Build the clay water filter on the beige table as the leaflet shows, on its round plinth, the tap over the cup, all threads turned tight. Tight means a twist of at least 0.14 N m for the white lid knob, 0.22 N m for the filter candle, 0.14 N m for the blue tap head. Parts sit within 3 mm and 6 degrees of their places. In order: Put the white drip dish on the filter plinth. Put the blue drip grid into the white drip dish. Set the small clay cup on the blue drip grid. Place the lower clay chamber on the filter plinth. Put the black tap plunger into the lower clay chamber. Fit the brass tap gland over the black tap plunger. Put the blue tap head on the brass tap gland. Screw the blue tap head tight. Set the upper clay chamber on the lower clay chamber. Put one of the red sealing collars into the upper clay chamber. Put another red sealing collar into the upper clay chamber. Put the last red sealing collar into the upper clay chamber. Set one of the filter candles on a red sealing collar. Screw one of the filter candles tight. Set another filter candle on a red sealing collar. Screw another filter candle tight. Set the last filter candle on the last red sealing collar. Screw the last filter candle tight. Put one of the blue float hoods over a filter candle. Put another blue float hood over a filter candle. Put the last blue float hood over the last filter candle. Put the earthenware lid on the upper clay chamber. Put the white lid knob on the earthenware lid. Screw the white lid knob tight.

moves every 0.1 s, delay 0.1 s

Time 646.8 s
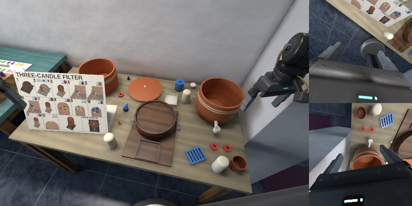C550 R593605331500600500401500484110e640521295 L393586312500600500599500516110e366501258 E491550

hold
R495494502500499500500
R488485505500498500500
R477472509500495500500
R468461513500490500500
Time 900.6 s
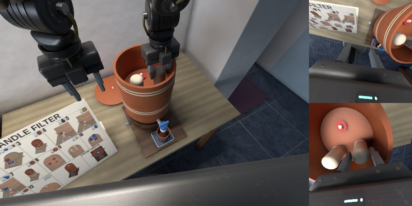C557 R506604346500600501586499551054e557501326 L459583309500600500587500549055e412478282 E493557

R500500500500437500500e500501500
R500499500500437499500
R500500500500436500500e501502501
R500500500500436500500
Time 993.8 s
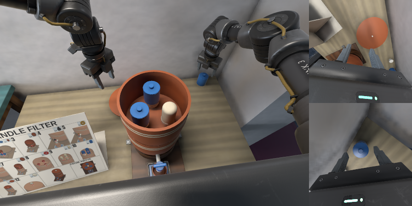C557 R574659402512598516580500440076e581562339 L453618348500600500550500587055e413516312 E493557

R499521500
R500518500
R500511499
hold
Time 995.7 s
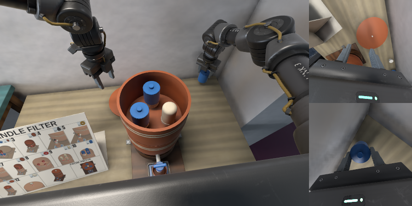C558 R574659402512598516580500440055e581562338 L453618348500600500550500587055e413516312 E493557

R500432500499504500500
R500432499499505500500
R499432498500506500500
R497432495500506500500
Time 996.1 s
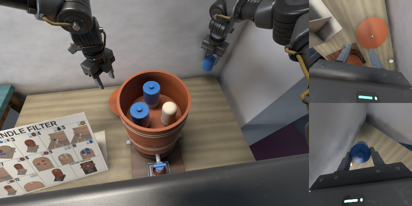C558 R574633402512598515577500436055e586544338 L453618348500600500550500587055e413516312 E493557

R494434489499506500500e500455492
R489435484499506500500e498450489
R484439476499507500500e499446484
R479445468499507500500e499447481
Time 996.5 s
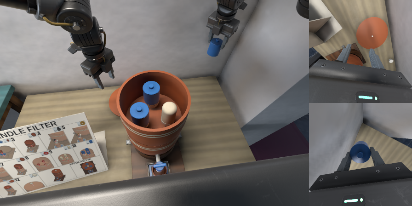C558 R572607399513598514571501430055e587526335 L453618348500600500550500587055e413516312 E493557

R475452460499506500500e499449479
R472459455499506500500e498452477
R468468450499507500500e496457477
R465475447499507500500e494464479
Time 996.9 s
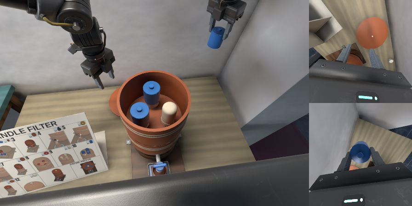C558 R563587384515598513565501424055e588506327 L453618348500600500550500587055e413516312 E493557

R463481445499506500500e491467479
R463484444499506500500e490472482
R463486443499506500500e489477484
R462485443499506501500e483474482
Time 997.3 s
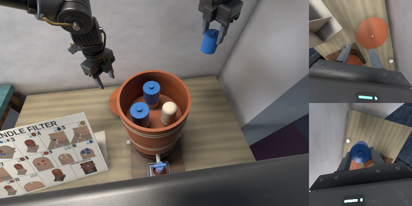C558 R549578363516598512557500418055e585492318 L453618348500600500550500587055e413516312 E493557

R463486444499507501500e480474481
R462486443499507500500e478477483
R462486443499506500500e478483486
R462486443499506500500e476484486
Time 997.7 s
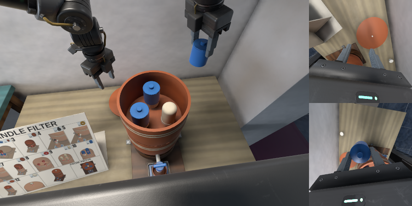C557 R535572341517598511550501413055e578483311 L453618348500600500550500587055e413516312 E493557

R462488443499506500500e474485486
R463494445499506500500e471489489
R467511450499504500500e468499499
R473529459499503501500e467509510
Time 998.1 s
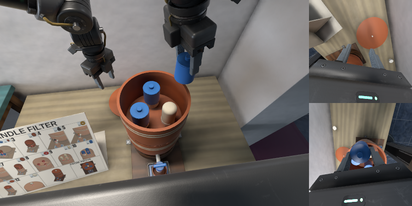C557 R521568319518598510542501409055e568477305 L453618348500600500550500587055e413516312 E493557

R483537475498502501500e473516516
R491533489
R497520497
R499508499
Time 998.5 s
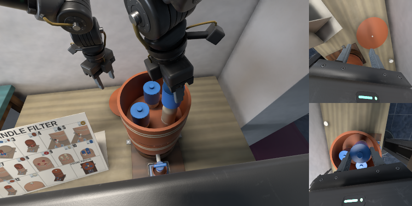C558 R514579307518598508539500408055e557481310 L453618348500600500550500587055e413516312 E493557

hold
hold
hold
hold
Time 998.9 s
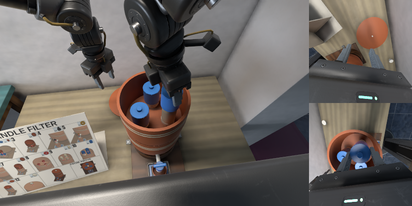C557 R513581307518598508540500408055e556482311 L453618348500600500550500587055e413516312 E493557

hold
hold
hold
R500505498
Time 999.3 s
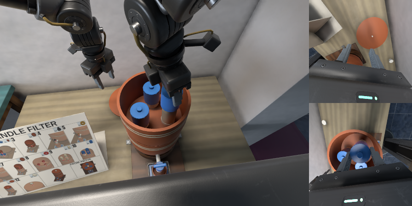C558 R513581307518598508540500408055e556482311 L453618348500600500550500587055e413516312 E493557

R501512498501500500500
R501517498
R500518499
R500519500
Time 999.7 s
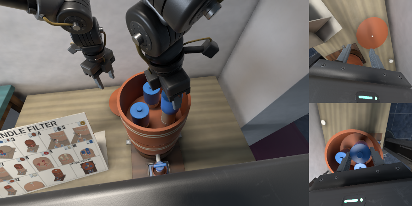C558 R514585307518598508540501408055e554484313 L453618348500600500550500587055e413516312 E493557

R500519500
R501519500
R500518500
R500515500
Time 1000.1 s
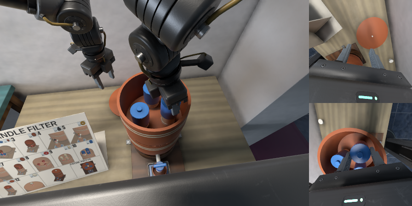C558 R514593307518598508540501408055e551490317 L453618348500600500550500587055e413516312 E493557

R500511500
R500508500
R500507500
R500505499
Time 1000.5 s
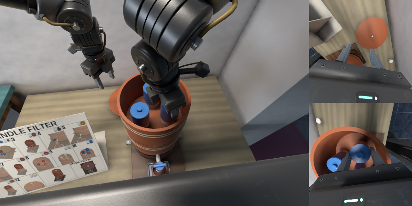C558 R514598307518598508540501408055e549493319 L453618348500600500550500587055e413516312 E493557

hold
R500500500
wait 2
R500500500500500500510
R500500500500500500509
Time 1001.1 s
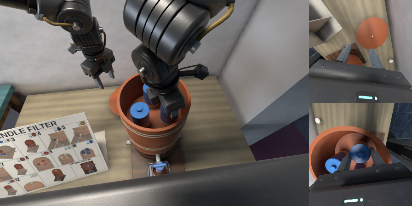C558 R514599307518598508540501408055e548495320 L453618348500600500550500587055e413516312 E493557

hold
hold
hold
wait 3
R500489500 L504510507500499500500
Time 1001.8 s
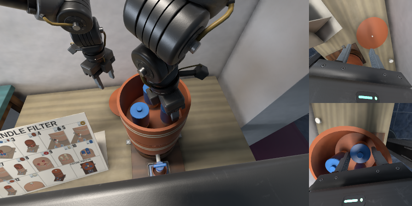C558 R514599307518598508540501408064e548495320 L453618348500600500550500587055e413516312 E493557

R500476500e510481487 L509522515500498500476
R502461503e520472481 L516536525500497500500e523538518
R506455509e528471479 L520544530500496500500e528548519
R513458525499500502500e539479486 L520552531500494500500
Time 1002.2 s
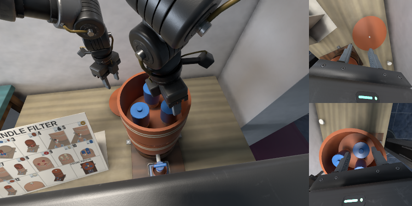C557 R514589308518598509540501408064e552488316 L458628355500600500547500588041e418523316 E493557

R520469540498500503500e545491494 L518556529500494500500
R526488551498500504500e544505505 L515559523501494500500
R529504556498500504500e538515512 L511560517501494500500e527558504
R529513557498500504500e533520516 L506550510e518549500
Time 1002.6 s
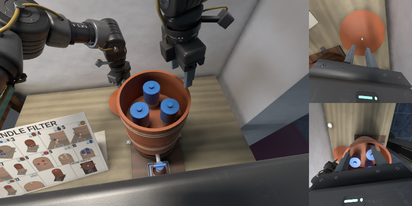C557 R522579324513599506540500408064e568484313 L464650365500600499540501592031e432544322 E493557

R528516556498500504500e529522516 L502536504501498500500e511535499
R526522553499500504500e524525516 L500518501
R526530550499500504500e520528518
R523540545499500504500e515533520 L500501500
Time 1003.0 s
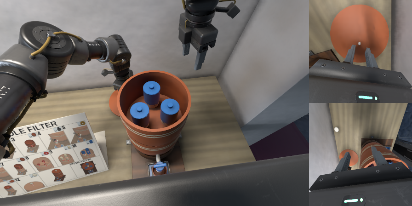C558 R533586345507600502540499408064e580492319 L465662367500600500537500593031e437559322 E493557

R519548538499500504500e512537521
R513556527499500504500e512545523
R507558517500500503500e511549522
R503550508500500502500
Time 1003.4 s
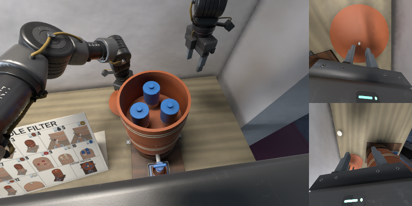C558 R540605359502600500540499408064e586507327 L465663367500600500537500593031e437560321 E493557

R500536502
R499518500501500501500
R499507499
hold
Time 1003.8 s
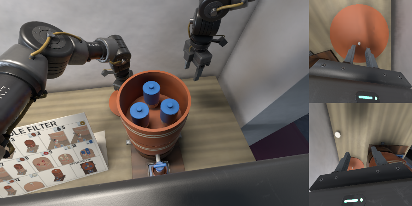C558 R540617361500600500540500408064e587519333 L465663367500600500537500593031e437559322 E493557

hold
hold
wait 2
L499509499
L498518498
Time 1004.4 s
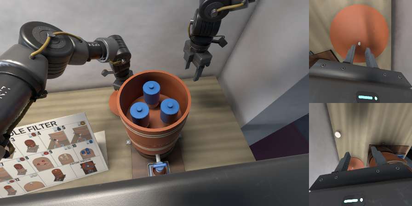C558 R540618360500600500540500408064e588519333 L465663367500600500537500593031e437559322 E493557

L499522497
L499519498
L499516499
L500513500
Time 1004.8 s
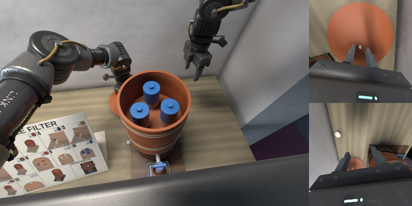C558 R540618360500600500540500408064e588519333 L464670366500600500537500593031e439565321 E493557

L500508500
hold
hold
L500500500500499500470
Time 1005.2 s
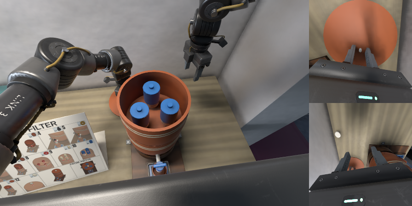C558 R540618360500600500540500408064e587519333 L464674366500600500537500593031e440568320 E493557

hold
L500500500500500500500
hold
hold
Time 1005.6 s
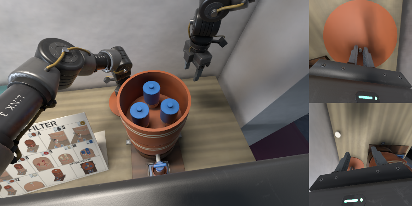C558 R540618360500600500540500408064e587519333 L464674366500600500537500593009e440568320 E493557

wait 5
L500497500
L500495500
L500491500
L500486500
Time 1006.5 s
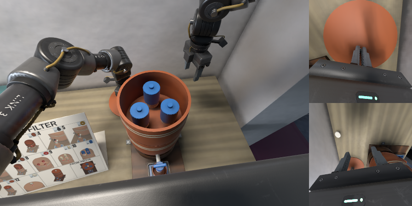C558 R540618360500600500540500408064e588519332 L464674366500600500537500593007e440568320 E493557

L501481500
L501474499
L501465500
L500458500
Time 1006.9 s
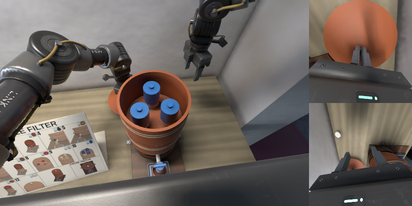C558 R540618360500600500540500408064e588519332 L464668366500600500537500593007e438563321 E493557

L500453500
L500450499
L500448500
L500449499
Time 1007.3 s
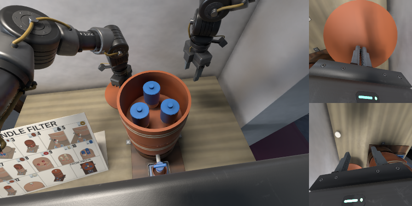C558 R540618360500600500540500408064e588519332 L464651366500600500537500593007e433550322 E493557

L500449500
L500449499
L501448500
L501449499
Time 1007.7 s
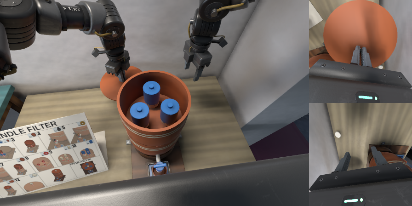C558 R540618360500600500540500408064e588519332 L464632366500600500537500593007e430535320 E493557

L500449498
L500449497
L499449497
L500449495
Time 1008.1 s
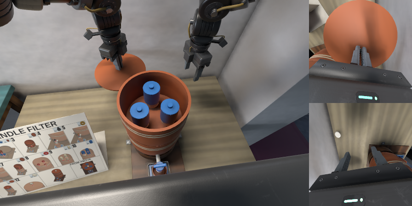C558 R540618360500600500540500408064e588519332 L464612366500600500537500593007e429522317 E493557

L500450492
L500450489
L499451485e497465483
L499453481e495464480
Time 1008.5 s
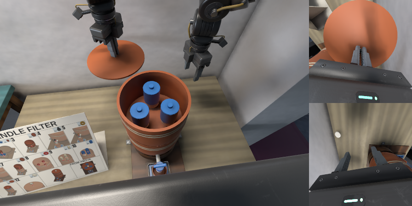C558 R540618360500600500540500408064e588519332 L464593363500600500537500593007e429510312 E493557

L498458473e488467480
L498465467e482472479
L498477463e480475479
L498488462e481480481
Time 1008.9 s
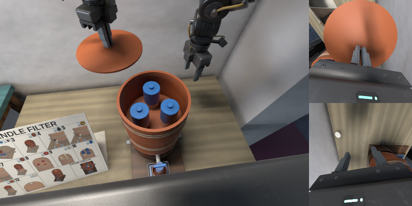C558 R540618360500600500540500408064e587519333 L464577353500600500537500593007e424497305 E493557

L502495459e481486486
L508499458e484492490
L517501458e493495494
L525502459e502496497
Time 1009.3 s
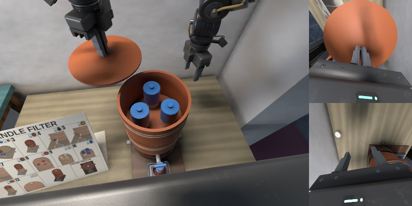C558 R540618360500600500540500408064e588519333 L465575338500600500537500593007e417492299 E493557

L533501463e513497501
L538501467e521497503
L541501472e528498505
L543501475e533499505
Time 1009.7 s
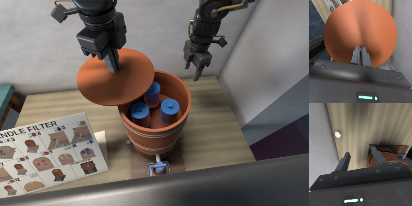C558 R540618360500600500540500408064e588519333 L476577324500600500537500593007e420490299 E493557

L544501478e536499504
L544501480e538500502
L539500484e534500501
L530500488e527500500
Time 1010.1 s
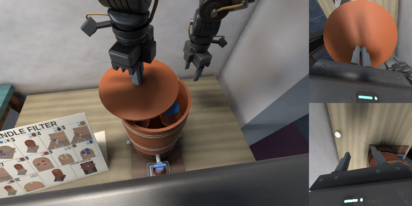C558 R540618360500600500540500408064e588519333 L493578315500600500537500593007e434490301 E493557

L517499494e515499499
Le505499499
hold
L499496500500499500500
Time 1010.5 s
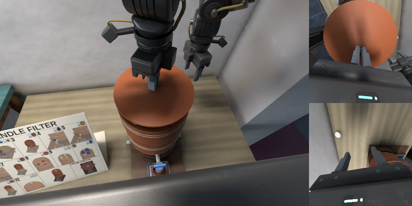C558 R540618360500600500540500408064e587519333 L501579312500600500537500593007e441491301 E493557

hold
L500497499
hold
hold
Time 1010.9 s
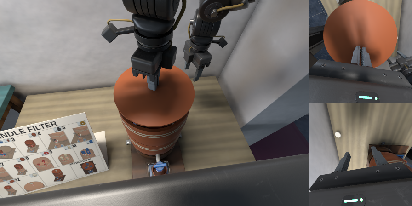C558 R540618360500600500540500408064e587519333 L501579312500600500536500593007e442491301 E493557

hold
L500497499
hold
hold
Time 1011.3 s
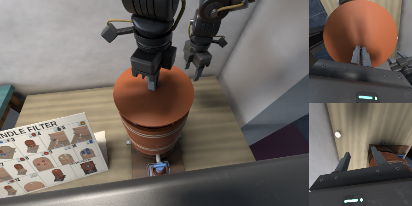C558 R540618360500600500540500408064e588519333 L501579312500600500536500593007e442491301 E493557

L500496499
hold
L500497499
hold
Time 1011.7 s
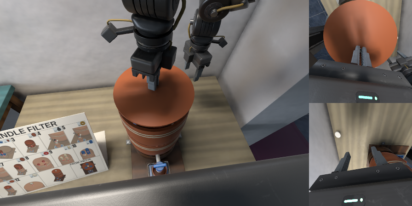C558 R540618360500600500540500408064e588519333 L501578312500600500536500593007e442491301 E493557

hold
L500504498500500499500
L499510497
L499512497500500499500
L499509498
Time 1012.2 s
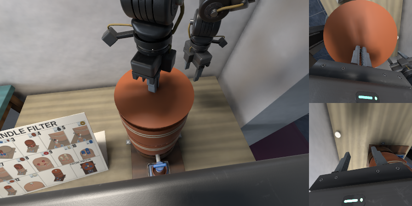C558 R540618360500600500540500408064e587519333 L501581311501600500536500593007e441492302 E493557

L500508499
L500506499
L500503499
hold
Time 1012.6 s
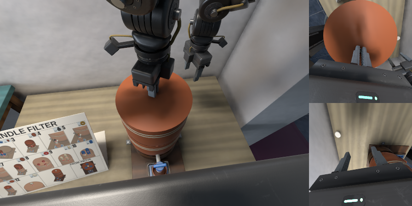C558 R540618360500600500540500408064e587519333 L501586311501600500536500593007e441495304 E493557

hold
L500501499500500500517
hold
hold
hold
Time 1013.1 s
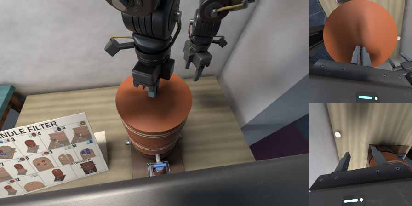C558 R540618360500600500540500408064e588519333 L501586311501600500536500593008e442495304 E493557

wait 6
L499501501
hold
hold
R499510508500503500500 L498489501
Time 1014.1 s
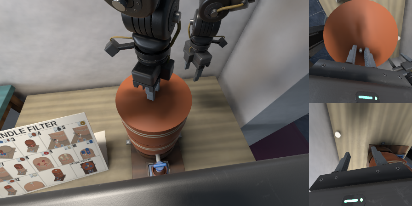C557 R540618361500600500540500408064e587519333 L501586311501600500536500593024e441495305 E493557

R498521517500507501494 L494479501
R497534527502517504500 L478474499
R496543534503527506500 L459478497
R496548538504534507500 L445482496e446487484
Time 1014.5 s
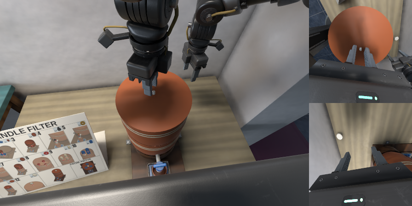C558 R539625366498600501530502404058e586526335 L498580311501600500536500593024e437492302 E493557

R495550541503536508500 L439486495e442489481
R495549541503537510500 L438487495
R496549540502537511500 L438487495
R497549539501535511500 L438487495
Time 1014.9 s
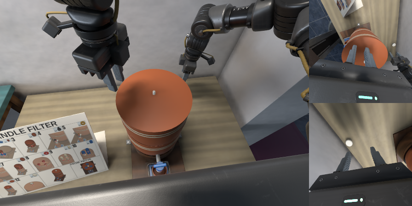C558 R538644382489599507482505402058e584545339 L475573309502600500536499593024e415487294 E493557

R496547538500532510500 L438488495500500501500
R496537530501522507500 L439488495e453499465
R497526521501512504500 L442488495e461493459
R499513512 L454490495500500501500e472493464
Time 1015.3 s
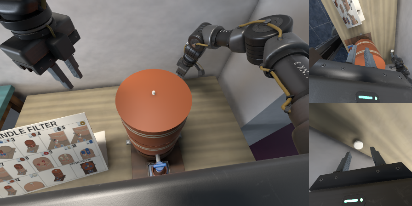C558 R536662396481597513443500418058e577565339 L451569307501600500536499593024e392488282 E493557

L468493496
L484496499
L495498501
hold
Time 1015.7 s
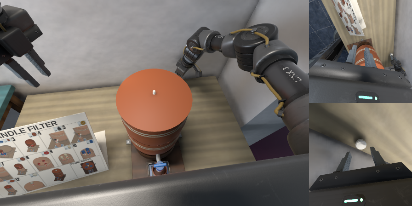C557 R536666399480597515440500420058e573569339 L437566306501600500536499593024e383487272 E493557

L500500500
hold
hold
hold
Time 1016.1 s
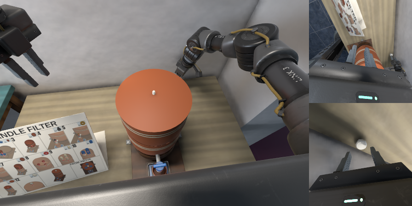C558 R536666399480597515440500420058e573568338 L436565306500600500536500593024e383486271 E493557

hold
R498510499
R497519498500501500500
R497523497
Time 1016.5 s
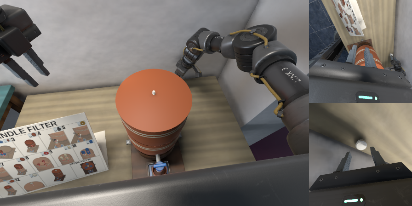C557 R535668399480597515440500420058e572569338 L436565306500600500536500593024e383486272 E493557

R498519499
R499516500
R500514500
R501509500
